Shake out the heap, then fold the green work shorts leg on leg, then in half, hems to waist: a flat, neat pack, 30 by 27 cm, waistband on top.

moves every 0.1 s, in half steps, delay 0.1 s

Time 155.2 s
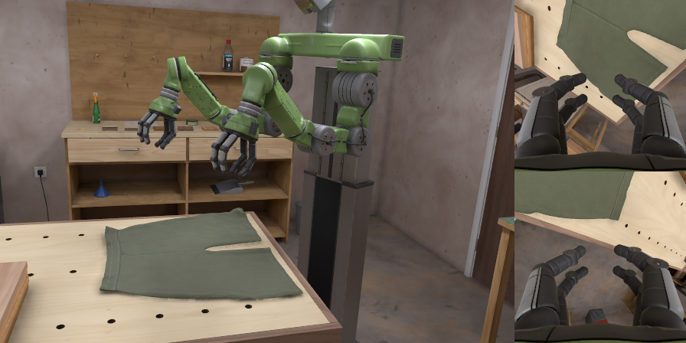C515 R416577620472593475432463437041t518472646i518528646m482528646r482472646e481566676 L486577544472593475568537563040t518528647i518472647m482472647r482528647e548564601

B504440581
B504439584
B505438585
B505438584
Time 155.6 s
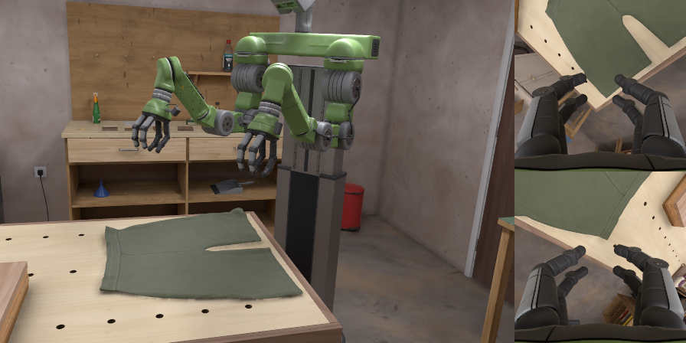C515 R416577603480593469449463422041t518472646i518528646m482528646r482472646e466566674 L502577547479593469551537578040t518528647i518472647m482472647r482528647e549564617

B505437585
B504438585
B504439584
B504440582
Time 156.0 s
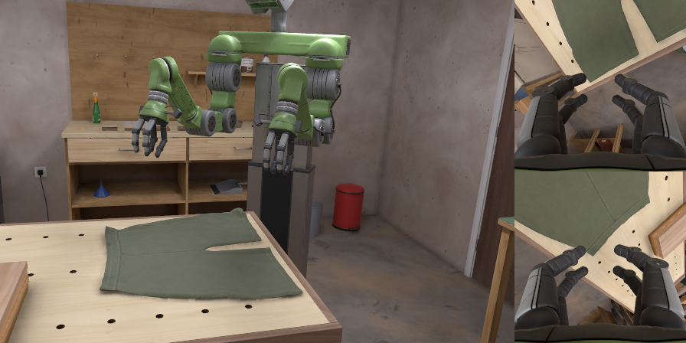C515 R421577587488593465471463412041t518472646i518528646m482528646r482472646e451566667 L518577554488593465530537588040t518528647i518472647m482472647r482528647e545564633

B504441580
B504443577
B503446573
B503448570
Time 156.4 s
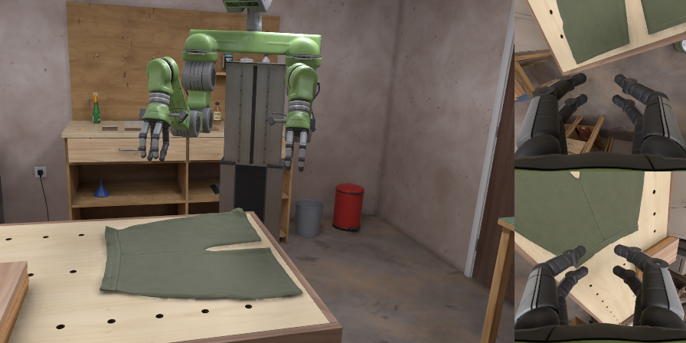C515 R428577573497593463493463408041t518472646i518528646m482528646r482472646e438566658 L530577564497593463508537592040t518528647i518472647m482472647r482528647e538564648

B503451566
B503454562
B502458558
B501463552
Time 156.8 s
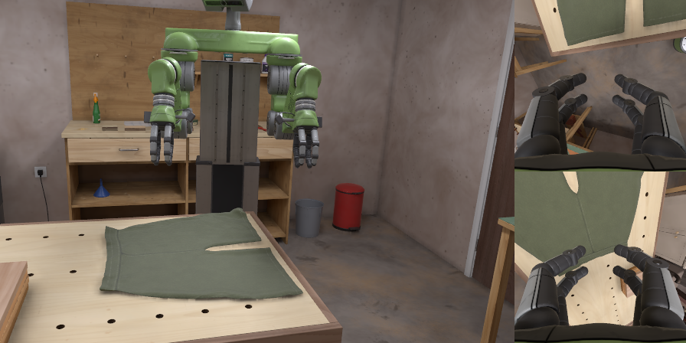C515 R437577563504593463511463408041t518472646i518528646m482528646r482472646e430566648 L538577574504593463490537592040t518528647i518472647m482472647r482528647e530564658

B501466546
B501471539
B501475533
B500480527
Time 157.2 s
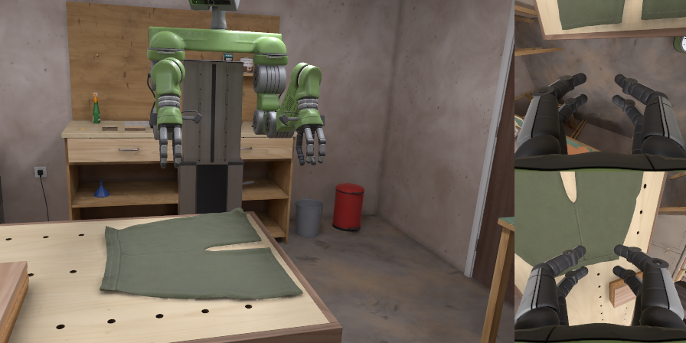C515 R444577557509593464523463410041t518472646i518528646m482528646r482472646e425566640 L543576582509593464478537590040t518528647i518472647m482472647r482528647e523564665

B500485521
B500490514
B500495507
B501495502
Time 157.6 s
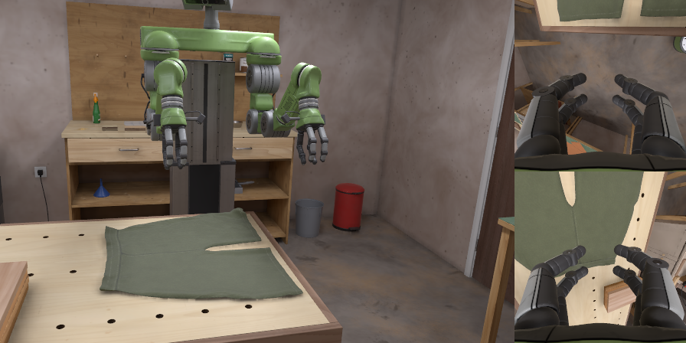C515 R447577555511593464528463411041t518472646i518528646m482528646r482472646e424566636 L544577586511593464473537589040t518528647i518472647m482472647r482528647e519564667

B505486500
B509471500
B513459500
B516451500
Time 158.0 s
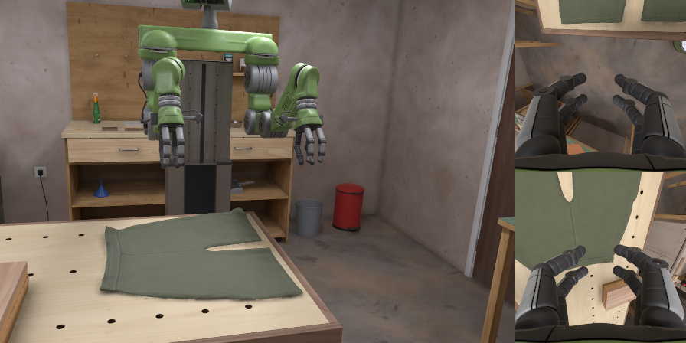C515 R443576552510593464528462412041t518472646i518528646m482528646r482472646e419566633 L541577583510593464472537588040t518528647i518472647m482472647r482528647e514564664

B518447500
B517448501
B514454501
B511466501
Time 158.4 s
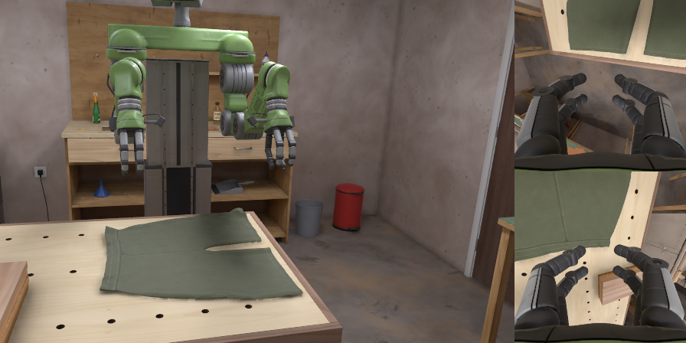C515 R420577536512593465528463411041t518472646i518528646m482528646r482472646e399566619 L517577567512593465473537589040t518528647i518472647m482472647r482528647e495564650

B507479500
B503492500
hold
hold
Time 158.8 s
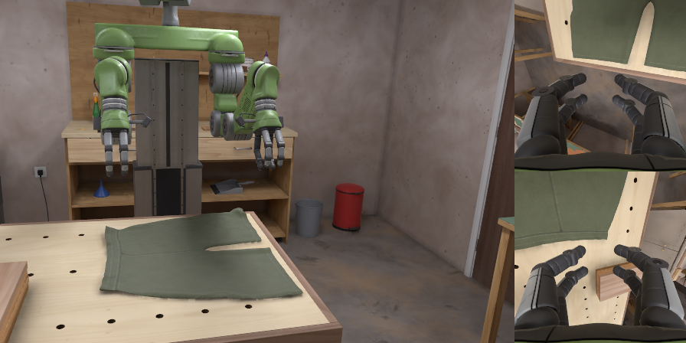C515 R415577532511593464528463412041t518472646i518528646m482528646r482472646e391566614 L512577563511593464472537589040t518528647i518472647m482472647r482528647e486564645

hold
hold
hold
L494498500
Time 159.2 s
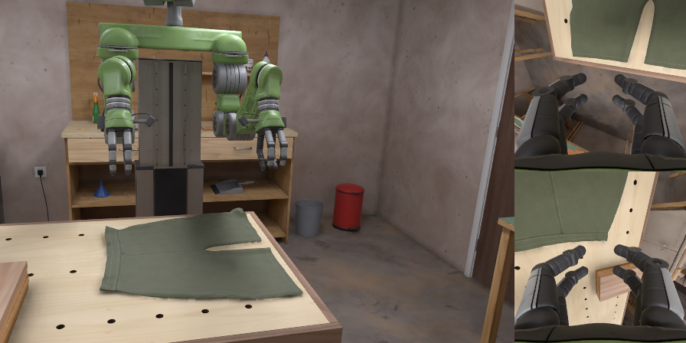C515 R415577533511593464528463412041t518472646i518528646m482528646r482472646e391566613 L513577563511593464472537589040t518528647i518472647m482472647r482528647e486564645

hold
hold
hold
R497504514 L495502518
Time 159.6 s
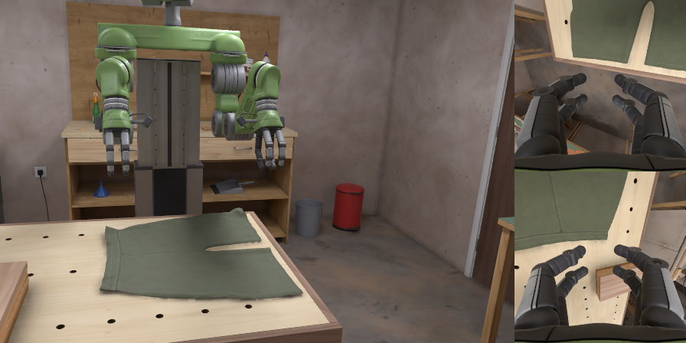C515 R415577532511593464528463412041t518472646i518528646m482528646r482472646e391566613 L512577563511593464472537589040t518528647i518472647m482472647r482528647e486564645

R491510525501500501500 L486506535
R486514538503502500500 L477510552499502499500
R483518546503502500500e494504517 L473512562e483530549
R482524550504502502500e488516542 L473518570
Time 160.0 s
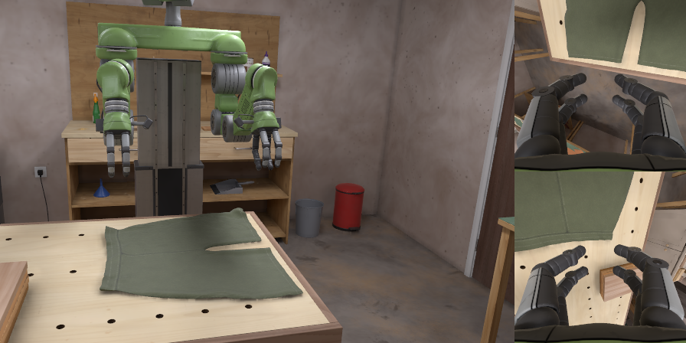C515 R413580538511593466528464411041t518472646i518528646m482528646r482472646e390568617 L509579571511592464473538588040t518528647i518472647m482472647r482528647e484567651

R483528552 L474522572499500501500
R485530551504502502500 L473526570499502501500
R483532549 L473530570500502500500
R482534548504502502500 L474532569500502500500
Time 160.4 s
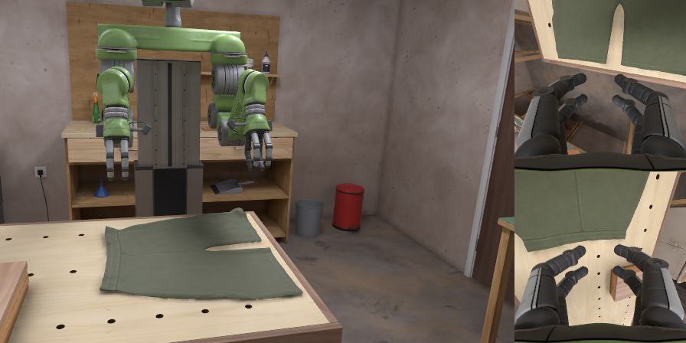C515 R409586549509594468527466410041t518472646i518528646m482528646r482472646e387572628 L503583586511592462474540588040t518528647i518472647m482472647r482528647e479574665

R482536548506502500500 L474534569
R485534545506500500500 L474534566500500500500
R486534544506500503500 L476536564500502500500
R486538544506502503500 L477538563503502500500
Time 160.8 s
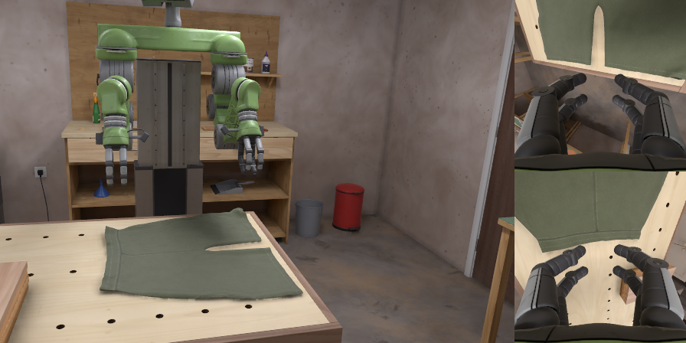C515 R405593558509595470527469409041t518472646i518528646m482528646r482472646e384577637 L498590600511591461475541588040t518528647i518472647m482472647r482528647e475581680

R486538544508502503500 L479538562506500503500
R486540541511500503500 L479542559508500503500
R488542539511500503500 L480546558511500503500
R486546538511500503500 L480548558514500503500
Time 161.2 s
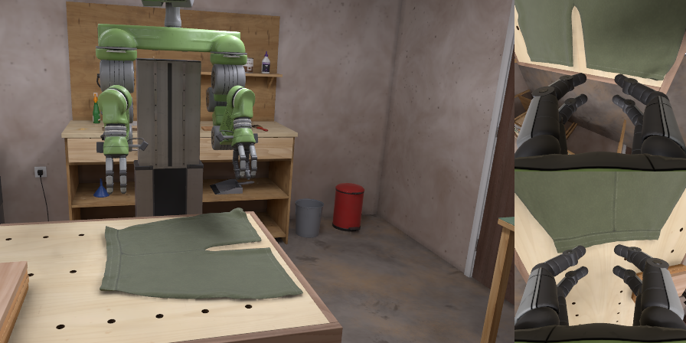C515 R402602567506597476526475407041t518472646i518528646m482528646r482472646e381580646 L493599613510593464475537589040t518528647i518472647m482472647r482528647e470585695

R486546538511500503500 L482550556514500503500
R488546536511500503500 L482554553513500505500
R489548535511500503500 L483556552511500503500
R489544529511500503500 L485552545511500503500
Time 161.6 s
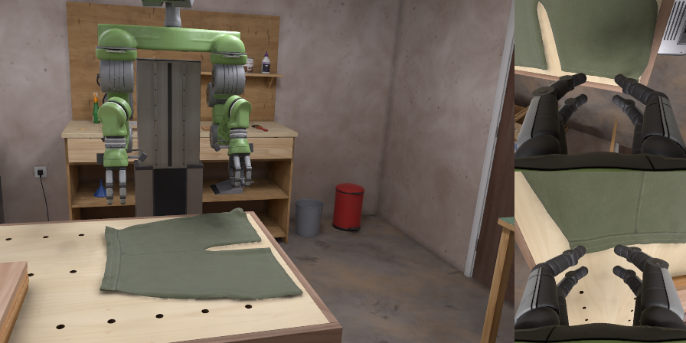C515 R400612575504599484527484405041t518472646i518528646m482528646r482472646e380582652 L489611625507596473474528592040t518528647i518472647m482472647r482528647e467585707

R491538525510500502500 L488548539510500502500
R494530520507500502500 L491538531507500502500
R494522514504500502500 L494528522506500503500
R497512508 L497514511
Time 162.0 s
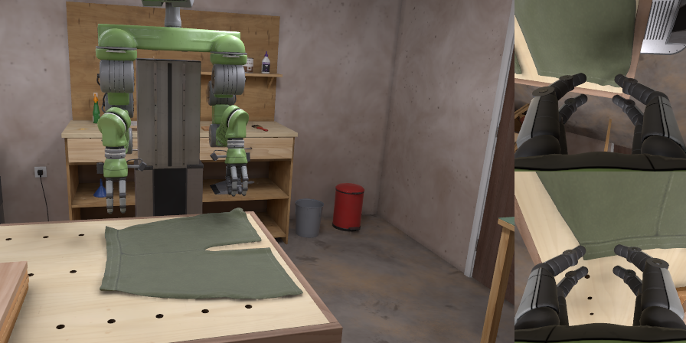C515 R398620580503600490527490404041t518472646i518528646m482528646r482472646e379584656 L487620633506598479474522594040t518528647i518472647m482472647r482528647e466586715

L498504504
R500500500
L500500500
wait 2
R501500499 L500500500
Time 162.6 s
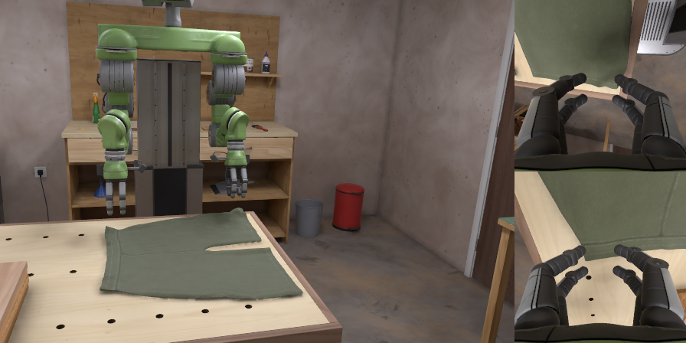C515 R397621581502600491527491404041t518472646i518528646m482528646r482472646e378585657 L486621633505598480473521594040t518528647i518472647m482472647r482528647e465586716

R500502497 L500502497
hold
hold
hold
